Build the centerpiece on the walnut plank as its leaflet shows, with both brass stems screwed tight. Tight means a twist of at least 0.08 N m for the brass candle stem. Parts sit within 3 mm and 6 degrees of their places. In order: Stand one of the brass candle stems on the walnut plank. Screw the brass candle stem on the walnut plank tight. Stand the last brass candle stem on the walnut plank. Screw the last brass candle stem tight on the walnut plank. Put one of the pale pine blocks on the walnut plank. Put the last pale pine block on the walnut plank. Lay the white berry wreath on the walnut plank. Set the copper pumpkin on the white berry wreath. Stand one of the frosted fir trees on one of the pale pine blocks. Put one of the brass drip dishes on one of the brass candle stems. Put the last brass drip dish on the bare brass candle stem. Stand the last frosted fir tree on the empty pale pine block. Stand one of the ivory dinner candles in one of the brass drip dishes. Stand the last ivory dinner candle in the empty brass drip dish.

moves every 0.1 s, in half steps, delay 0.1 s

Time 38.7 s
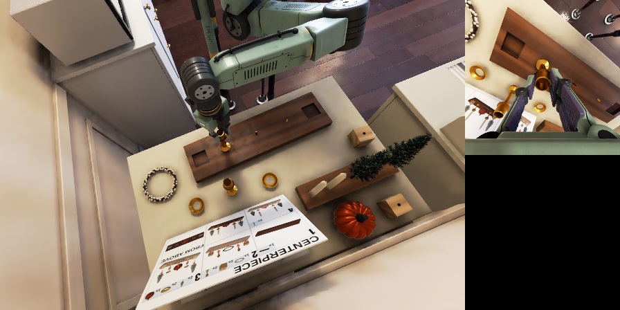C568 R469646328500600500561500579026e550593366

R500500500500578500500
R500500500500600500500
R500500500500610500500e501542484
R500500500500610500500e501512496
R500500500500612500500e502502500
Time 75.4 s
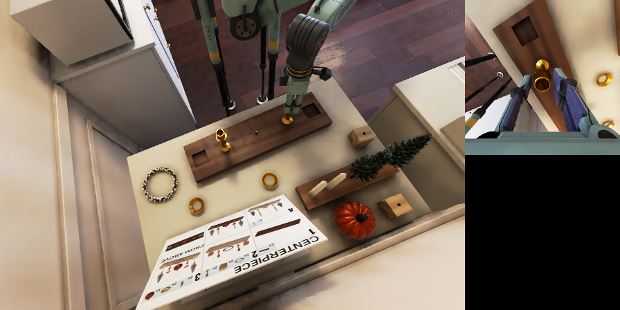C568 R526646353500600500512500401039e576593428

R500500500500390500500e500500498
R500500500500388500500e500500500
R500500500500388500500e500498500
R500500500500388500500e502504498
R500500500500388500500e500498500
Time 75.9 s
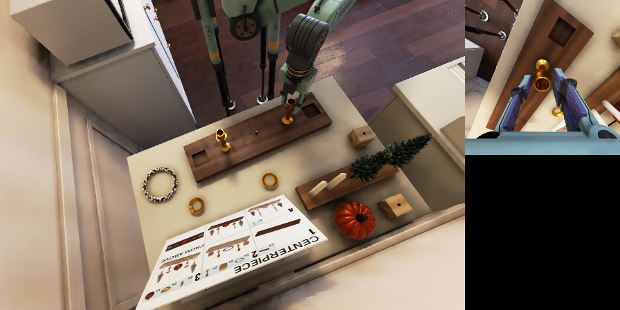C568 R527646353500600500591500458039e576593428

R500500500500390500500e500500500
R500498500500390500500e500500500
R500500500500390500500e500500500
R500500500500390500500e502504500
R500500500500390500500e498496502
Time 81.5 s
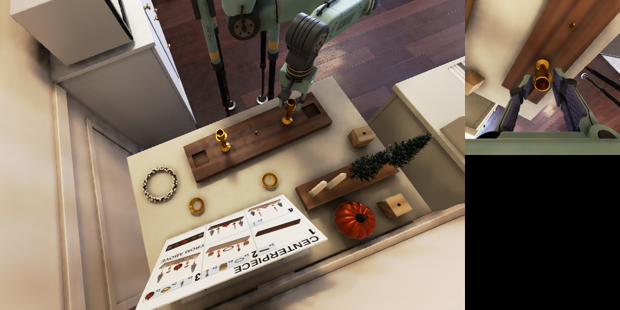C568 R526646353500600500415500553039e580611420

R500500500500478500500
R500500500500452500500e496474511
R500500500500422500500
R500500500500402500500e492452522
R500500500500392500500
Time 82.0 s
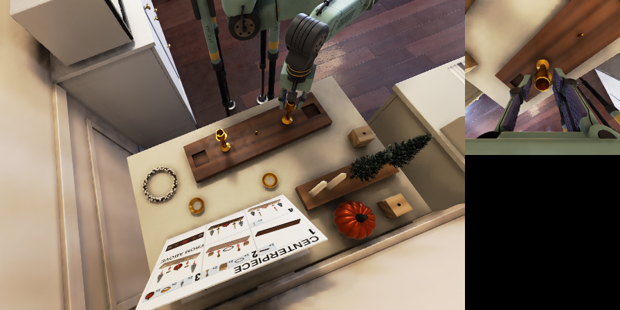C568 R526646353500600500401500513039e579604423

R502500500498388500500e485444525
R500500500498392500500
R500498500500390500500e482446522
R500500500500388500500e490472510
R500500500500386500500e497490505
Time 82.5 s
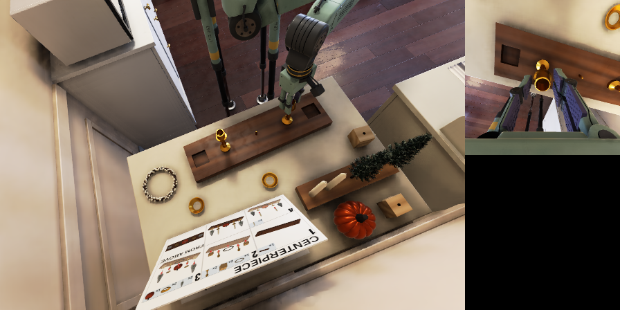C568 R527646353501600500436501423039e575592428

R500500500498390500500e500500502
R500500500498390500500e502504500
R500500500500390500500e500500502
R500500500500388500500e500502498
R500500500500390500500e500500500
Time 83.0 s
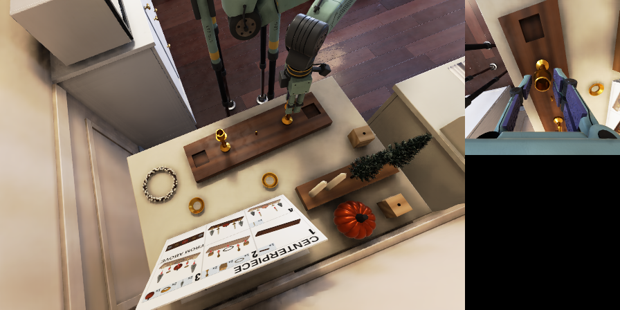C568 R527646353500600500532500405039e575592428

R500500500500390500500e500498500
R500500500500390500500e502504500
R500500500498388500500e498498502
R500500500498388500500e500502500
R500498500500388500500e500498500
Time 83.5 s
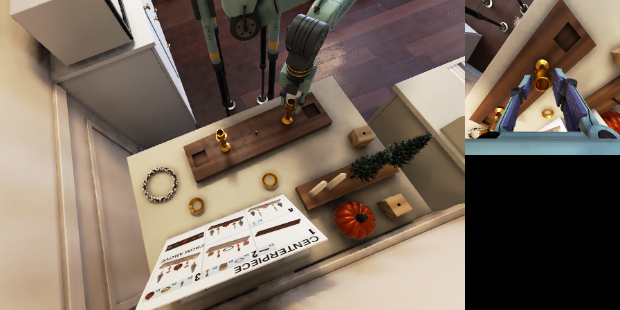C568 R527646353500600500597500477039e575592428

R500500498500390500500e500498498
R500500498500388500500e502502498
R500500500500388500500e500498502
R500500500500392500500e502502502
R500500500500394500500e502504500
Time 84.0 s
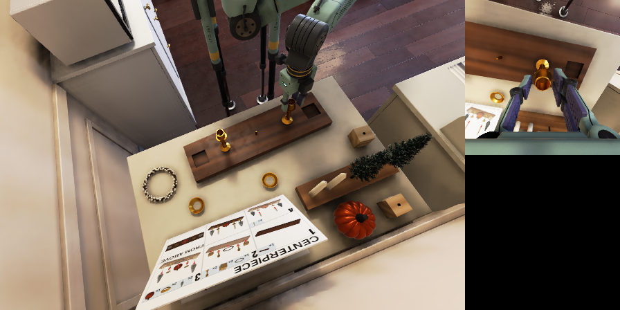C568 R527646353501600500572499570039e575592428

R500500500498410500500e504512499
R500500500500436500500
R500500500500462500500
R500500500500484500500
hold
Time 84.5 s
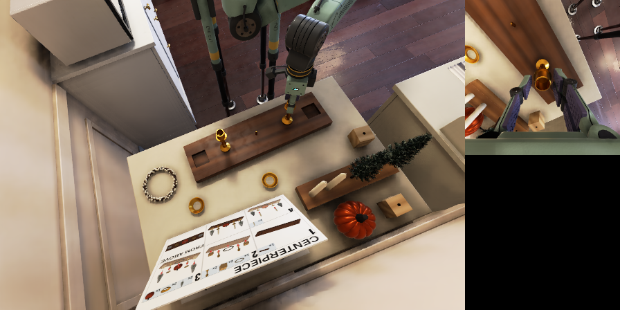C568 R527646352500600500519500598039e575591428

hold
R500500500500502500477
hold
hold
hold
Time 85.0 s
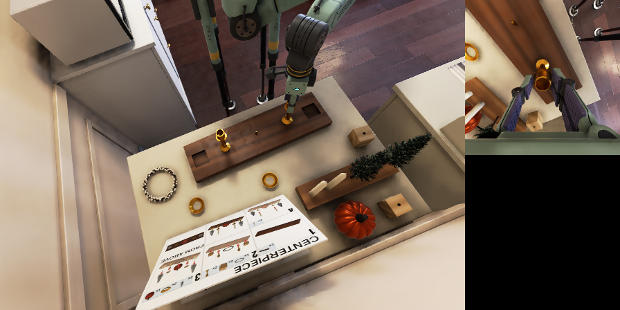C568 R527646353500600500519500598027e575592428

hold
hold
hold
hold
R500500500500502500500
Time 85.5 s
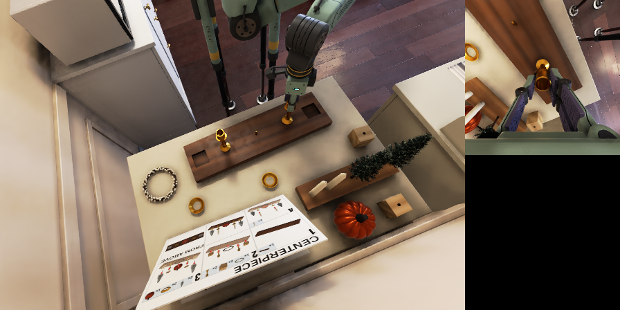C568 R527646352500600500519500598026e575592428

R500500500500514500500
R500500500500534500500
R500500500500564500500
R500500500500588500500
R500500500500602500500e512546479
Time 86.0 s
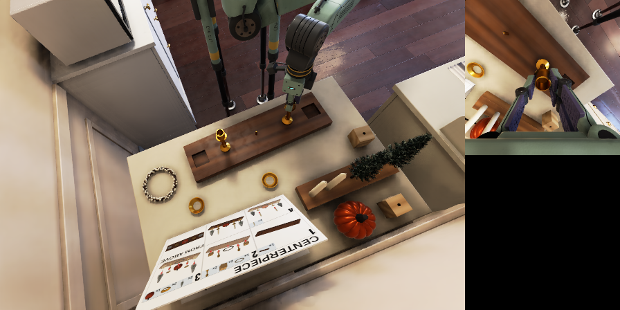C568 R526646352500600500558500581026e578599425

R500500502500608500500e505520493
R500500502500608500500e500504498
R500500502502610500500e498494500
R500500500502610500500e502502498
R502500500502612500500e502502500
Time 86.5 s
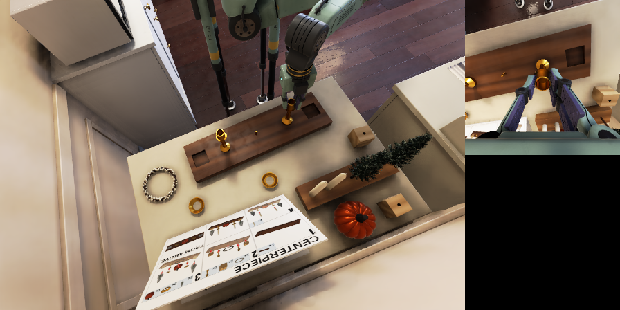C568 R526646353500600500600500495026e579602424

R502500500500612500500e498496502
R502500500500610500500e500500500
R502500500500610500500e500502500
R502500500500612500500e502506498
R502500500500610500500e498494502
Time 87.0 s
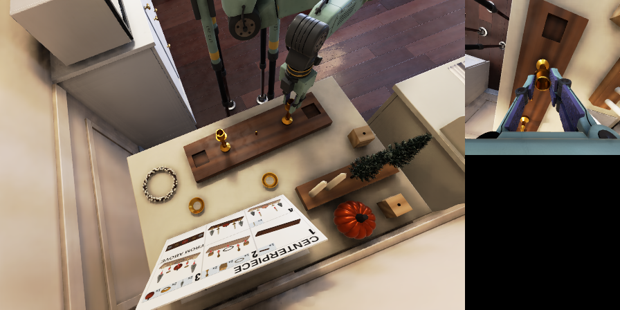C568 R526646353500600500548500412026e579602424

R502500500500610500500e498496498
R502500500500610500500e498496500
R502500498500612500500e501506496
R502500498500610500500e500500498
R502500498500612500500e498494500
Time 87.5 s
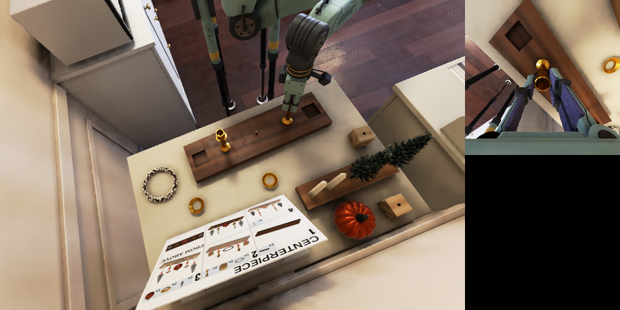C568 R526646353500600500451500413026e579602424

R502500498500610498500e500498500
R502500498500612498500e498492500
R500500498500610500500e501504496
R500500498500612500500e501506496
R500500498500606500500e501506496
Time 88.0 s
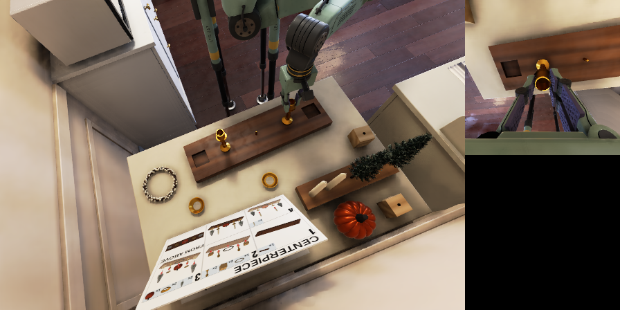C568 R527646353500600500400500495026e579603424

R500500498500600500500
R500500498500578500500e506528487
R500500498500552500514
R500500500500524500513
R500500500500508500500
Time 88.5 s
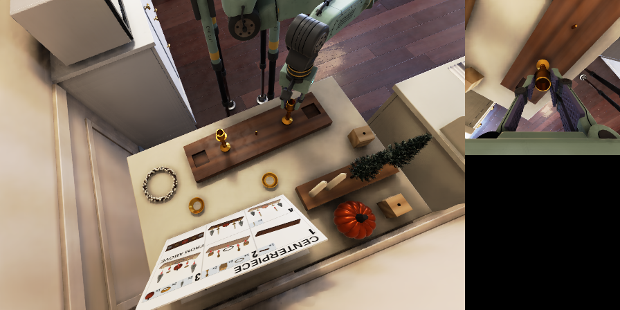C568 R527646353500600500415500552034e580608422

hold
R498500500500498500500
R498500500500484500500
R500500500500466500500e498482509
R502500500500438500500
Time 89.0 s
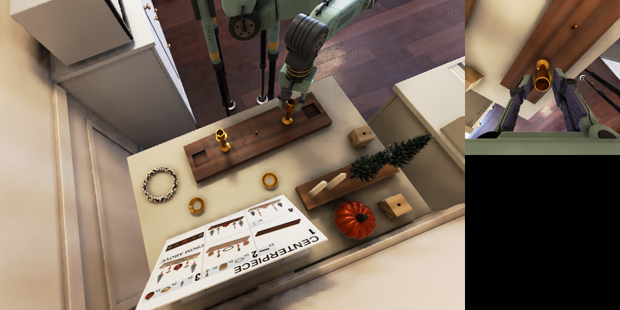C568 R526647353500600500410500543039e580606422

R500500500500410500500e492456522
R500500500498396500500e486448525
R500500500498390500500e485446525
R500500500500390500500e482444522
R500500500500390500500e492474510
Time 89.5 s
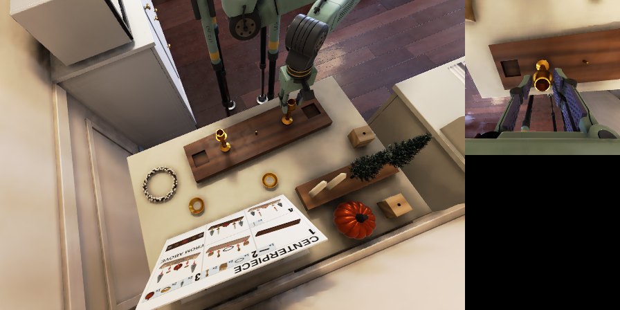C568 R526647353500600500411500455039e576593428

R500498500500388500500e497490505
R500500500498388500500e500502502
R500500500500388500500e502502502
R500500500500388500500e500498502
R500500500500390500500e500500498
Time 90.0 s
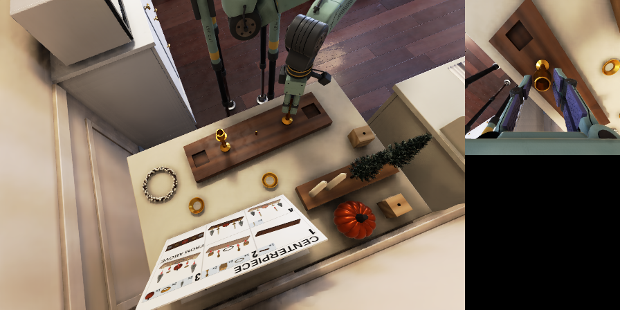C568 R526647353500600500492500400039e575592428

R500500500500388500500e500500502
R500500500500390500500e503502504
R500500500500390500500e502504500
R500500500500388500500e500498502
R500500500500388500500e500500500
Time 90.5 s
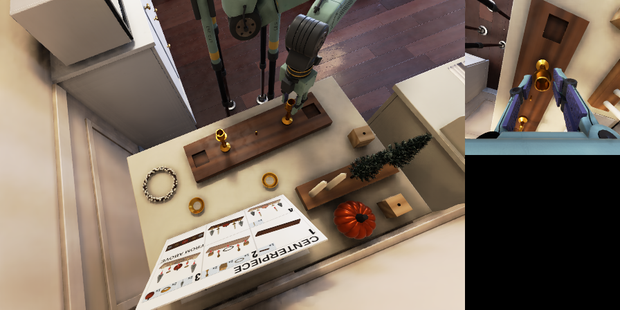C568 R526647353500600500581500441039e575592428

R500500500500392500500e498496500
R500500500500390500500e500502500
R500500500500388500500e502504500
R500500500500388500500e500498502
R500500500500388500500e502502500
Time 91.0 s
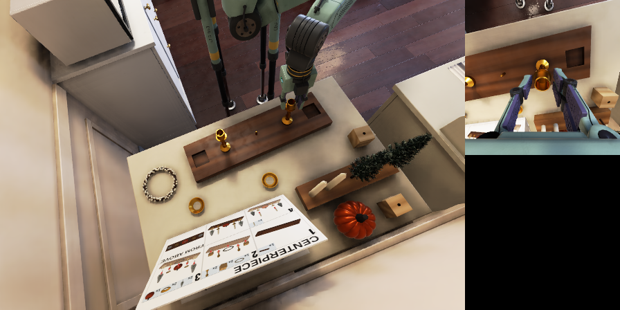C568 R526647353500600500593500536039e575592428

R500500500500388500500e500500502
R500500500500392500500e500502500
R500500500500398500500e500502500
R500500500500422500500e506512497
R500500500500448500500
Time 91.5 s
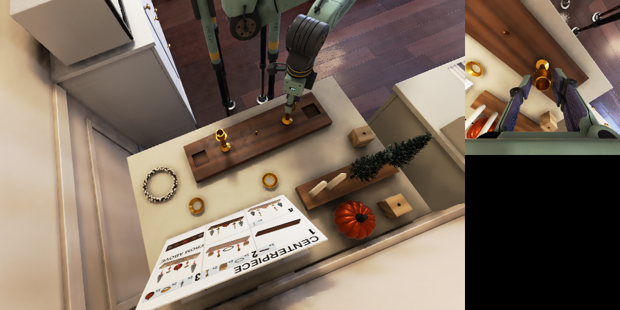C568 R526647353500600500529500596039e576593428

R500500500500476500500
hold
hold
R500500500500500500477
hold
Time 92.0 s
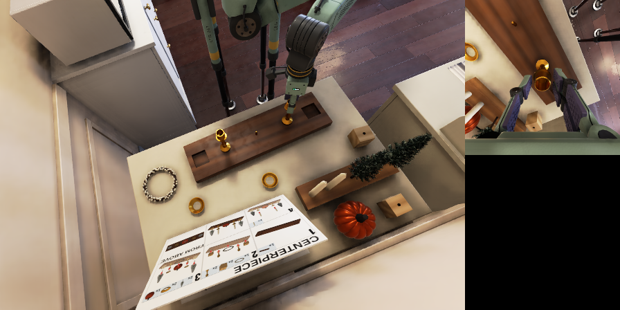C568 R526647353500600500518500598038e576592428

hold
hold
R500500500
hold
R500500500500504500500
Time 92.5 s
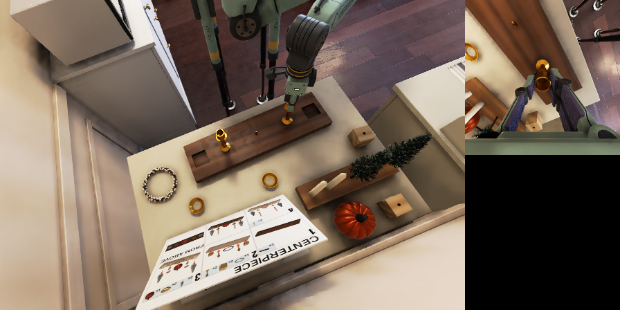C568 R526647353500600500518500598026e576592428

R500500500500516500500
R500500500500534500500
R500500500500562500500
R500500500500588500500
R500500500500604500500e511540484
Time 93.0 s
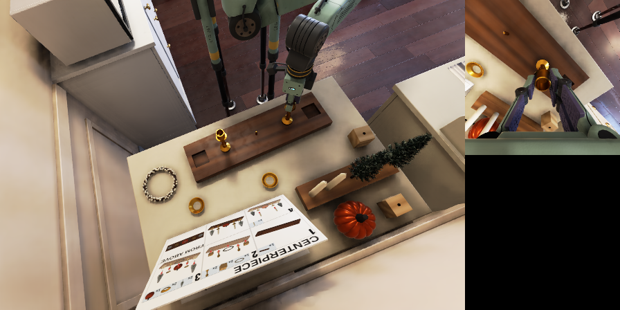C568 R526647353500600500557500582026e578599425

R500500500500610500500e505516495
R500500500500608500500e504510499
R500500500500610500500e500502498
R500500500500610500500e499494504
R500500500500612500500e500500502
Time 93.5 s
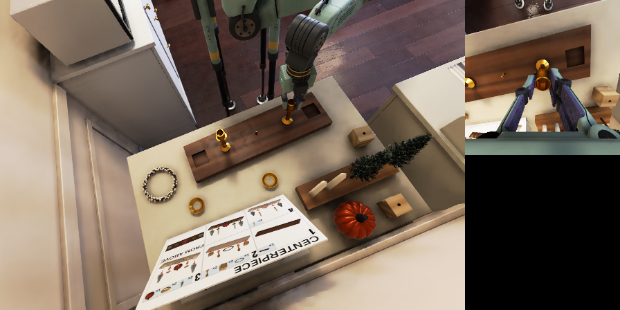C568 R526647353500600500600500495026e579601424

R502500500500610500500e502506500
R502500500500612500500e502508498
R500500500500612500500e498494502
R500500500500610500500e498496502
R500500500500612500500e498494502
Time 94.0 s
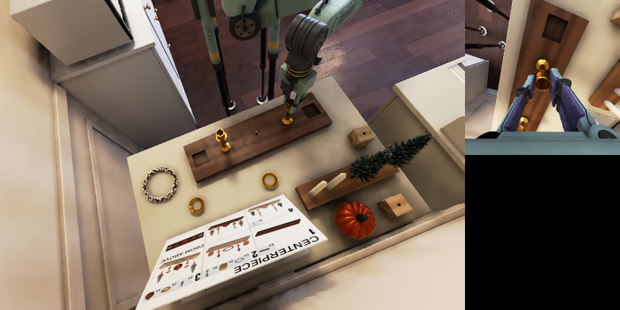C568 R526647353500600500549500413026e579602425

R502500500500612500500e502508498
R500500500500612500500e500502498
R500500500500612500500e498496500
R500500500500610500500e500500500
R500500500500610500500e500500498
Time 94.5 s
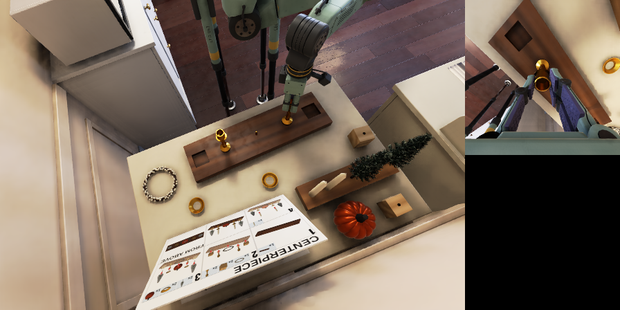C568 R526647353500600500452500412026e579602425

R500500500502612500500e501504496
R500500500500612500500e498496500
R500500500500610500500e501508496
R500500500500612500500e500498500
R500500500500610500500e501508496
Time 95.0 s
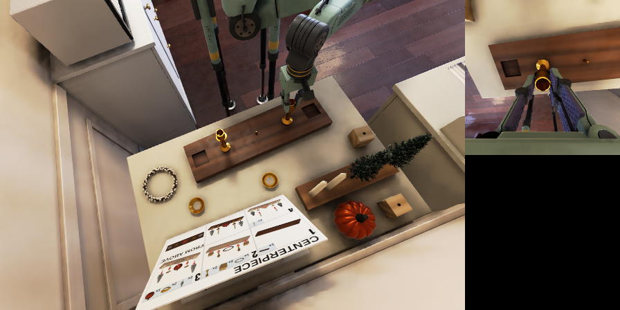C568 R526647353500600500400500493026e579603424

R500500500500602500500
R500500500500578500500e508534486
R500500500500554500500
R500500500500526500500
hold
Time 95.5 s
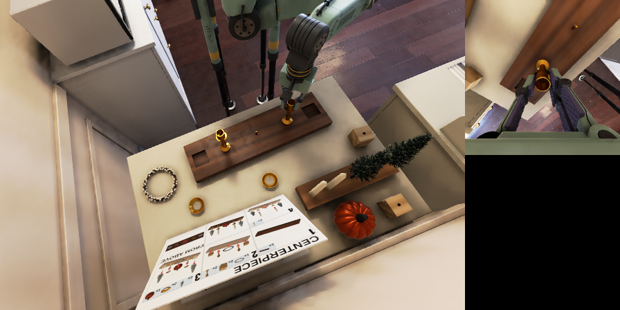C568 R526647353500600500414500551026e580608422

hold
R500500500500502500515
R500500500500502500513
hold
hold
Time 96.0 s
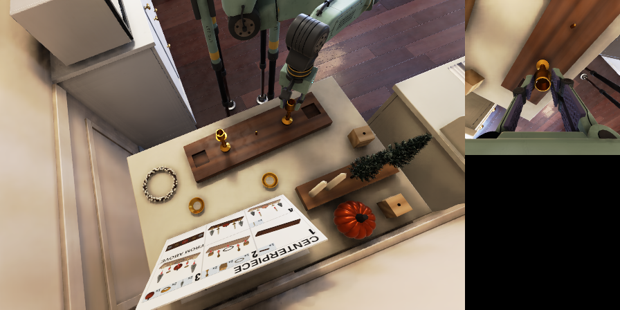C568 R527647353500600500415500552039e580608422

R500498500
R500486500
R500472500500498500500
R502458500500490500500e492468500
R506450499500480500500e491460506
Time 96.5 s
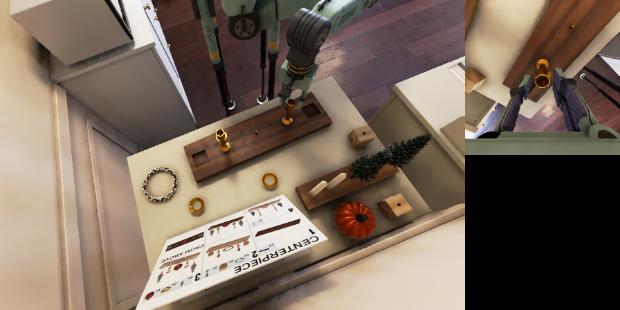C568 R527641353500600500413500550039e579605422

R512452498500470500500e489460508
R517460495500464500535e489464508
R522468490500460500500e492470510
R528476488500460500500e492474510
R534482487500460500500e492476512
